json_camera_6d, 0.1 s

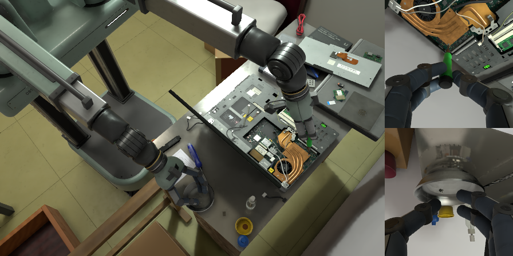R 15 188 802, 68 62 39, 50 -78 38, 20, tips 0 -19 146, 12 18 147, -12 18 147. L 309 5 757, 46 59 66, 16 -79 59, 6, tips 0 11 145, 12 -11 146, -12 -14 146. Camera 828, -10 -48 -87
{"right": {"position": [0.015, 0.188, 0.802], "rotation": [-0.544, 0.063, 0.837, 0.496, -0.780, 0.382], "gripper": 0.020, "thumb": [0.000, -0.019, 0.146], "index": [0.012, 0.018, 0.147], "middle": [-0.012, 0.018, 0.147]}, "left": {"position": [0.309, 0.005, 0.757], "rotation": [-0.872, 0.172, 0.458, 0.157, -0.788, 0.595], "gripper": 0.006, "thumb": [0.000, 0.011, 0.145], "index": [0.012, -0.011, 0.146], "middle": [-0.012, -0.014, 0.146]}}

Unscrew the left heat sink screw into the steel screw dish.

{"right": {"position": [0.016, 0.189, 0.802], "rotation": [-0.545, 0.063, 0.836, 0.496, -0.780, 0.381], "gripper": 0.020, "thumb": [0.000, -0.019, 0.146], "index": [0.012, 0.018, 0.147], "middle": [-0.012, 0.018, 0.147]}, "left": {"position": [0.306, 0.008, 0.760], "rotation": [-0.783, 0.617, 0.083, -0.402, -0.603, 0.689], "gripper": 0.000, "thumb": [0.000, -0.004, 0.138], "index": [0.012, 0.000, 0.142], "middle": [-0.012, 0.000, 0.141]}}
